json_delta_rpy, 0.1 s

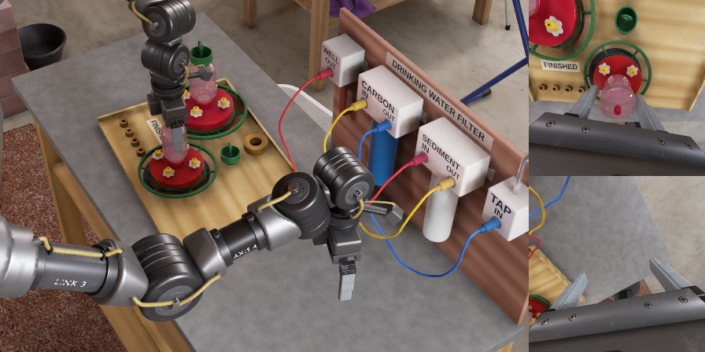R 646 -89 239, 0 0 -100, 0 -100 0, 110. L 420 410 133, 1 1 -100, 12 -99 0, 66. Camera 354 -1004 1388, 13 70 -70, 98 -18 0

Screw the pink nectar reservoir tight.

{"left": {"position": {"x": 0.7, "y": 0.8, "z": 0.3}, "rotation": {"roll": -0.1, "pitch": -0.1, "yaw": 8.9}, "grip": 0.41}}
